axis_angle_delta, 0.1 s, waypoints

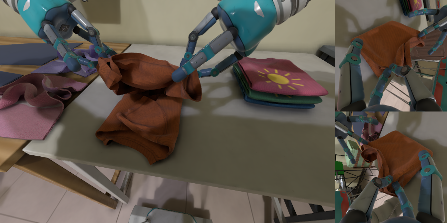R 381 9 136, -7 74 -67, -29 -65 -70, 0, tips 0 -3 123, 75 0 122, 0 10 123, -75 0 122. L 390 185 133, -7 -73 -67, 30 -66 69, 0, tips 0 4 124, 76 0 122, 0 -9 124, -83 0 119. Base. Head 9 46. Camera 157 12 242, 69 10 -72, 15 -99 0

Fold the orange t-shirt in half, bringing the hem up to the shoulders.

right position: -0.4 0.0 -0.3; rotation: 0.09 -0.74 0.66 2.6; thumb: 0.0 2.2 -1.7; index: 0.0 0.0 0.0; middle: 0.0 -3.0 -2.4; ring: 0.0 0.0 0.1
left position: -0.4 0.0 -0.3; rotation: -0.01 -0.79 -0.62 3.1; gripper: 0.0; thumb: 0.0 -2.3 -1.7; index: 0.1 0.0 -0.1; middle: 0.0 3.4 -2.7; ring: -0.2 0.0 -0.2
base: 0.0 0.0 0.0
